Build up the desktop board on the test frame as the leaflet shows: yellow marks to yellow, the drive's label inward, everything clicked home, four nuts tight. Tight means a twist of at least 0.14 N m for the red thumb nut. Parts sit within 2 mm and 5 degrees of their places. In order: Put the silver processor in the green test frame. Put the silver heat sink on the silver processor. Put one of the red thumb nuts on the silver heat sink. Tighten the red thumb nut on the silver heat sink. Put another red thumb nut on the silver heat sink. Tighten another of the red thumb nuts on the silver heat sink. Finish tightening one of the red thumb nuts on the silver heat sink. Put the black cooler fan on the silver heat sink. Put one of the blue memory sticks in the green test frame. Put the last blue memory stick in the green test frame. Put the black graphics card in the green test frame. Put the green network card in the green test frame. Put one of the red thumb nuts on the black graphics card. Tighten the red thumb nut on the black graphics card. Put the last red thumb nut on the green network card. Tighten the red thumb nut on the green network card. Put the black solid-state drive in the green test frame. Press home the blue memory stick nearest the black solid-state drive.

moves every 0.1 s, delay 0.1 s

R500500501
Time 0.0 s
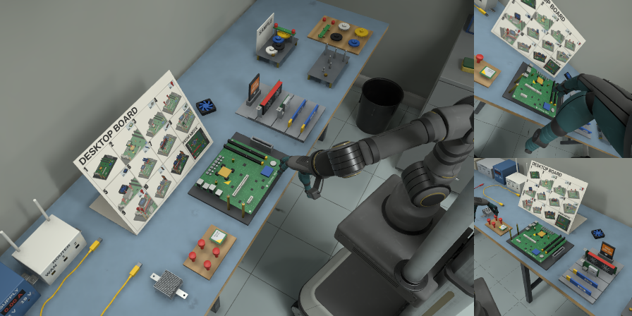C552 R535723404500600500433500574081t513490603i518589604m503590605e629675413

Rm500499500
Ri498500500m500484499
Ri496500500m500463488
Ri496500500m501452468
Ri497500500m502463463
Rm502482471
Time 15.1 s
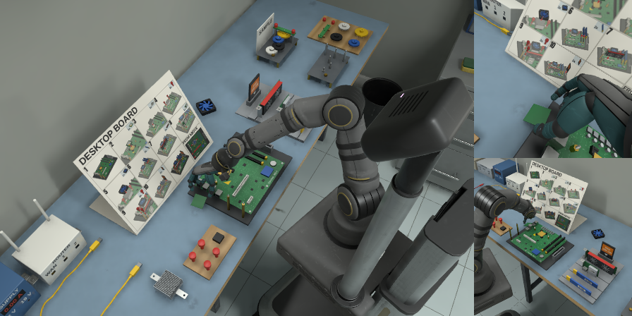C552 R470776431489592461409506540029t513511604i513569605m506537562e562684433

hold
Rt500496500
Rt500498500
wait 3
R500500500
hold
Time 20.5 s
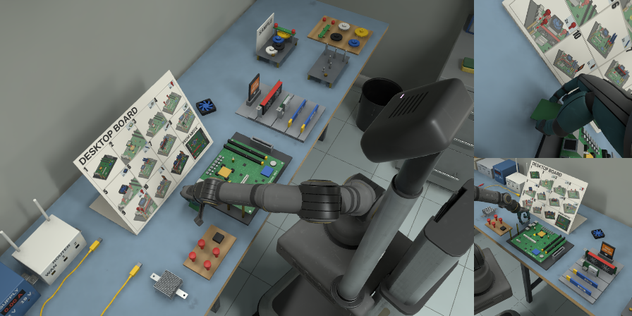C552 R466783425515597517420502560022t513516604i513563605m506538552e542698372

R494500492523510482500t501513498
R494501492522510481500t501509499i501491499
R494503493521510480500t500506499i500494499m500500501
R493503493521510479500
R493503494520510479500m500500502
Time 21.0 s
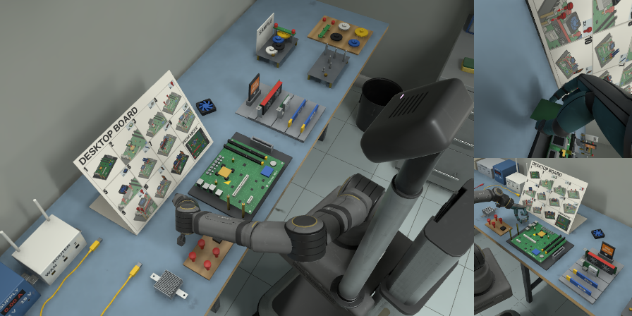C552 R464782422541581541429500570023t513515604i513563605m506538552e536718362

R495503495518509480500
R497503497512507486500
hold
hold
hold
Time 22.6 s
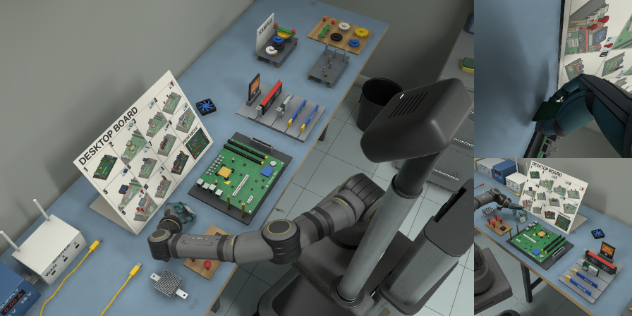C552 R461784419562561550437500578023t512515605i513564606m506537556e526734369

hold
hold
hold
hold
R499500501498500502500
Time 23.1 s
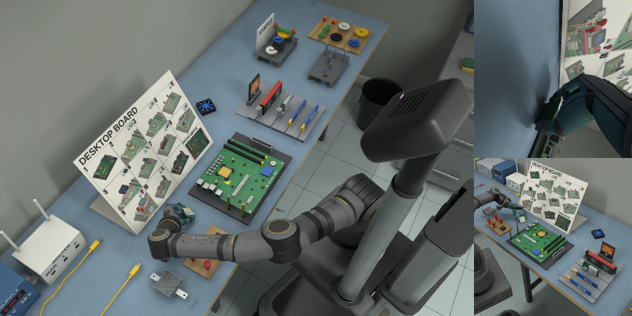C552 R460785418561563549437500578023t512515605i513564606m506537557e526734369

R499502500497500504500
R498503499495500506500
R499504499495500506500t501504499i501496499
Rt500501500i500499500
Rt500499500i500501500
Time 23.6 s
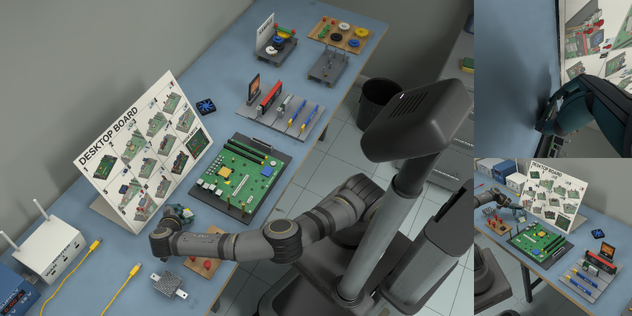C552 R459786418557568546437500578023t513515605i513564605m506537557e526732369

Rt500499500i500501500
Rt500498500i500502500
Rt500497500i500503500
Rt500494500i500506500m500500501
Rt500494500i500506500m500500503
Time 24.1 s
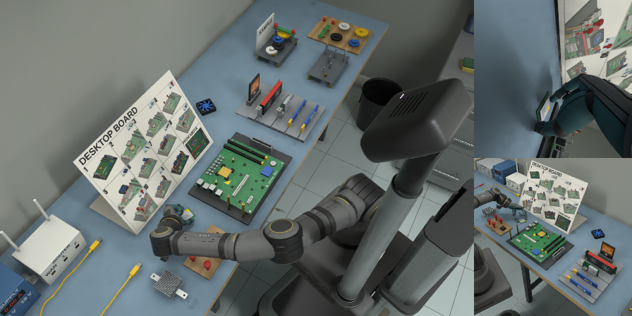C552 R459786418556569545437500578027t512512605i513567606m506537557e527732368

Rm500500504
hold
R500499501m500500502
R500494501498499502500
R501489501496497505500m500500501
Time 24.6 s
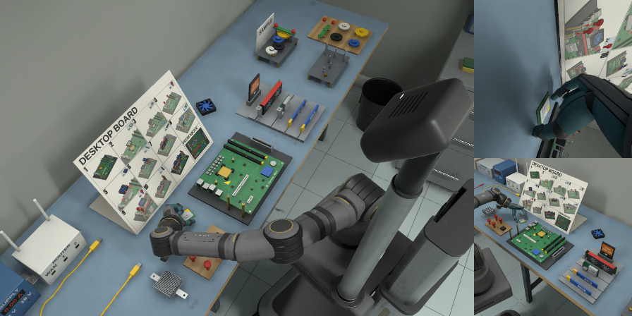C552 R459786418556569545437500578035t512507605i513572606m506536561e527732368

R502481502490493512500
R503476502483489518500e530451482
R505473503476485524500
R506474504471483527500
R507477504469483527500
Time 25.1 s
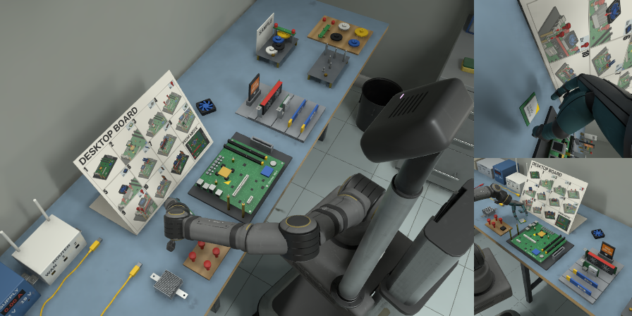C552 R459779418536586536428501569035t512507605i513572606m505536562e534719364

R506482505469484525500
R505488505472486521500
R504491505477488517500
R502494503485492511500
hold
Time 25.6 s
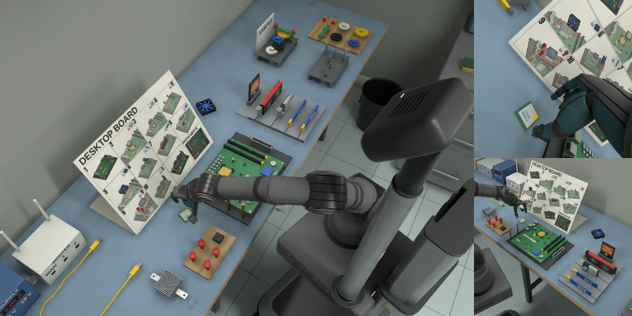C552 R460774418504600505416501554035t512507605i513572606m505536562e546692377

hold
hold
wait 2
Ri500501500
Rt501496500i500505500
Rt500490500i500511500
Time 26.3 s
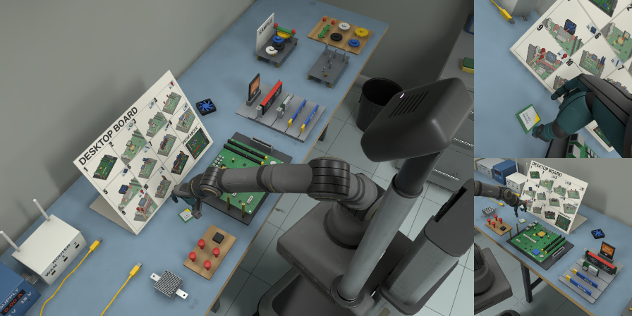C552 R460774418500600500414500551035t512507605i513572606m505536562e547688383

Rt500485499i500515499
Rt500486498i500512498
hold
hold
hold
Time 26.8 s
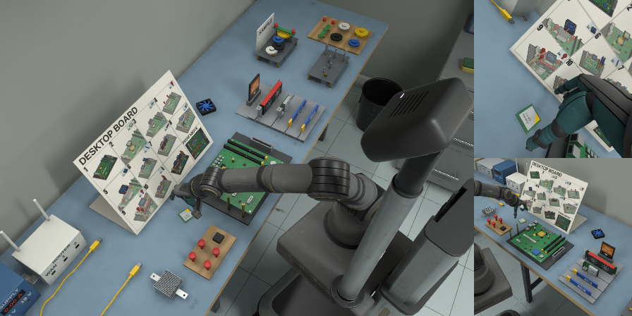C552 R460774418500600500414500551059t513491603i513588604m505536562e547688383

hold
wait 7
R501502501500490500500t500506501i500495501
R501506501499480500500t500510499i500489497
R501509501499468500500t500514494i500484490e501486555
R500509501499460500500t500515488i500486487e500489564
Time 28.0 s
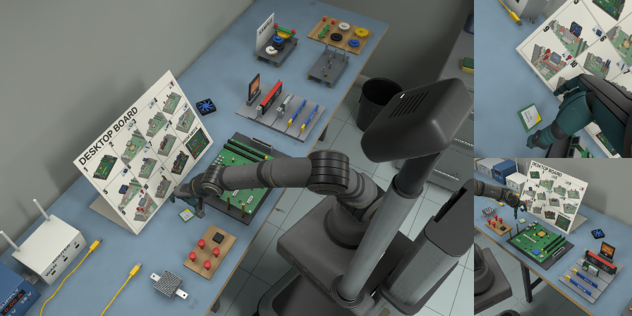C552 R460775418501600500409501541049t513497603i513580604m505536562e547687386

R500509500500455501500t501511494i500496498e500494567
R500508500500453502500t500500498i500502500e498501565
R499507500499451502500t500501497i500499497e495507559
R499508500498448502500t499500499i500499498e490514551
R498509500498449502500t500504498i501496499m500500498
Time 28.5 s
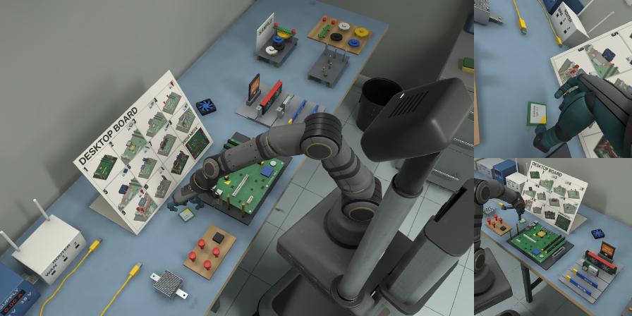C552 R460780418502600501401502483034t513507595i513571594m505536562e546685410

R499509500498454502500t500501498i500499498m500500501
R500508500498464501500t500499500i500500499m500500501
Rt500501501i500498499m500500499
R501502500499489500500t500500498i500500498m499500500
Rt500502498i500499499
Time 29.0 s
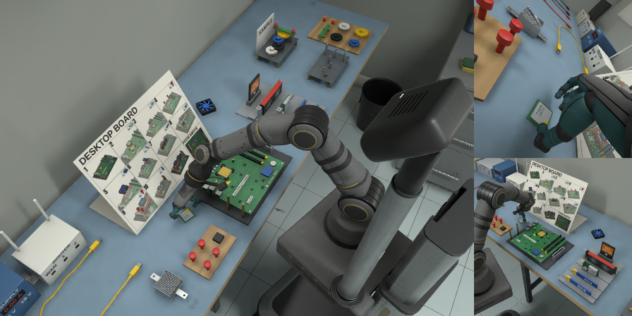C552 R460783418500600500422500437031t513509594i513569593m505537562e541691422

Rt500504498i500497499m500500498
Rt500500498i500501499m500500501
Rt500499499
R500502501
R500507501i500501500
R500512501
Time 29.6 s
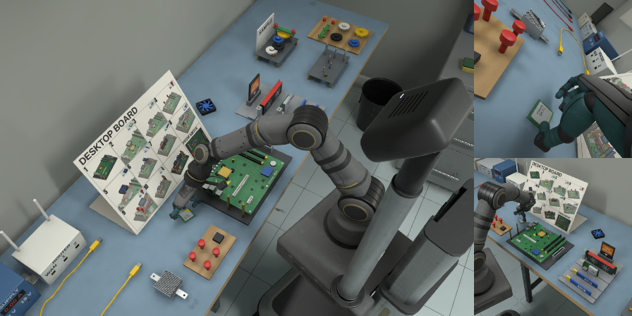C552 R460783418500600500423500436030t513510591i513569591m505536562e541692422

R500515501
R500515501
R501513501
R501510501
hold
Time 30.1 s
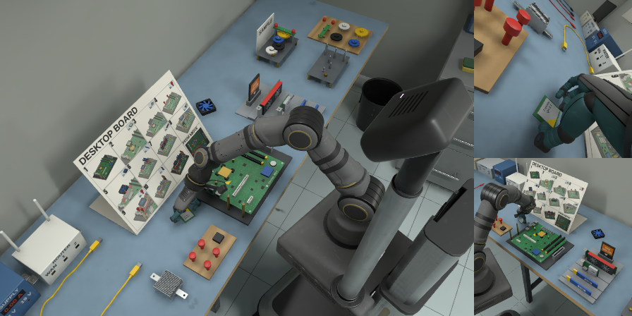C552 R460788418500600500423500436031t513510591i513569591m505536563e539694424

hold
hold
Rt500505500i500495500
hold
hold
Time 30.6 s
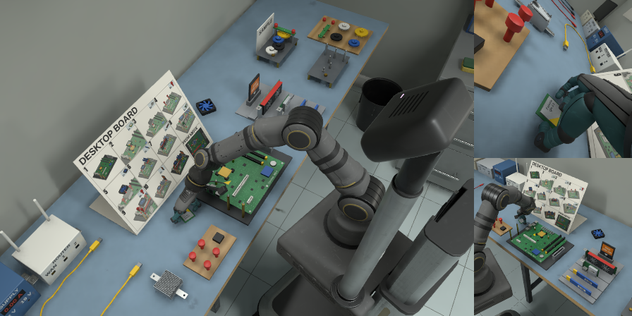C552 R460789418500600500423500436029t513511591i513567591m505536563e538695424

Rt501505500i501495500
Ri501495500
hold
Rt500499500i500499500
Rt500503499i501495499m500500499
Rt500510497i501489496m500500497
Rt501515496i502485494
Rm500500497
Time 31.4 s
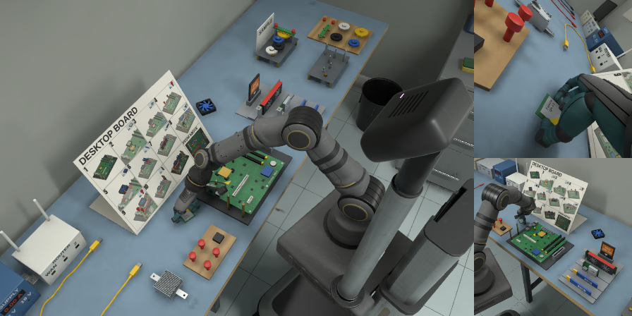C552 R460790418500600500423500436022t513515591i514562591m505536562e538695424

Rt501516495i503484494m501500497
R501500501
R501498501m500500497
R501496501
R500493500
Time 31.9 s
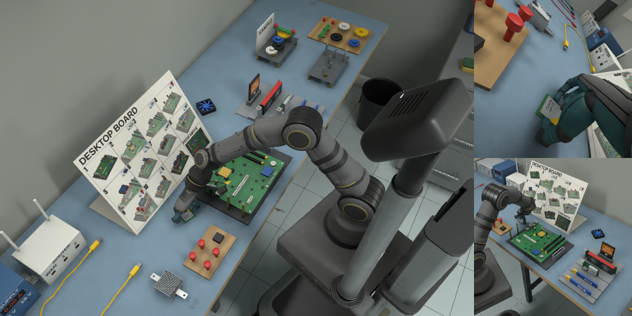C552 R460789418500600500423500436022t513515591i514562591m505537557e539695424

R500493500m500500498
R500494500
hold
Rm500501498
hold
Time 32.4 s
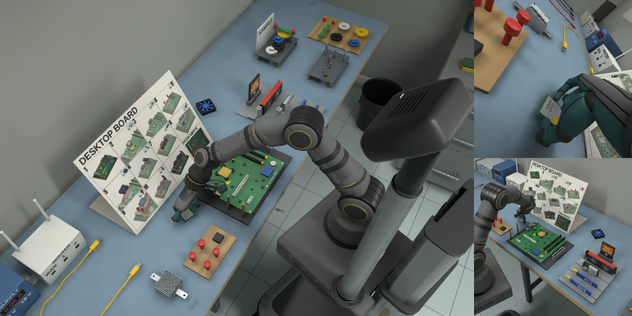C552 R460788418500600500423500436022t513515591i514562592m505537555e539694424

hold
R500499500500518500500
R499499499500537500500
R500500499500552500500
R501500499501558500500
R501500499501555500500
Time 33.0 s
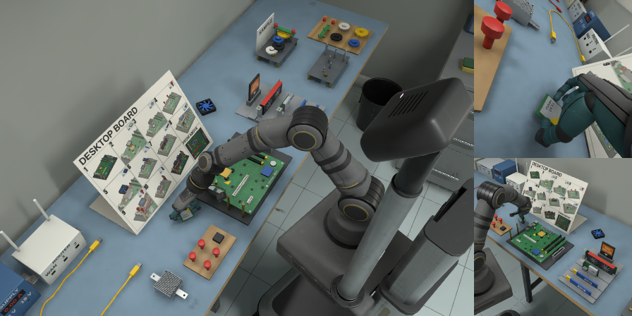C552 R459788417501600500408500460022t513515591i514562592m505538553e541691420

R500499499501549501500
R499499499501544501500
R499498499501542501500e496513414
R499497499501543501500
R498495500502545502500
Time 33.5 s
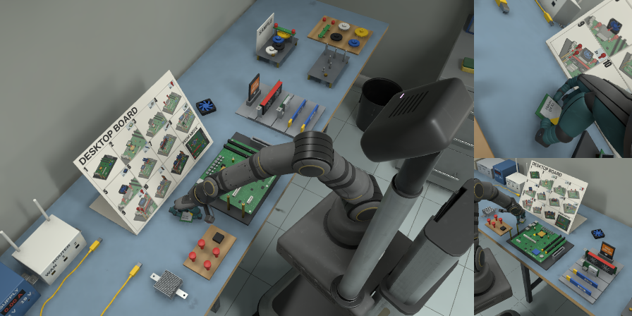C552 R460789417502600499403502525022t513515591i514562592m505538553e541689397

R497494500502550502500
R496493498503555502500
R495492496503559501500
R497493495503558501500
R499498497503544501500
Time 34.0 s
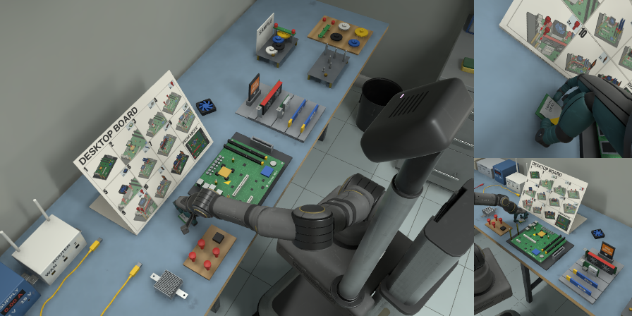C552 R459788416501600498439502579022t513515591i515562592m505538553e540711362

R500502499
R500505500501512500500
R500505501t501512496i501488495
R500504501t500504499i500496499
Rt500499500i500501500
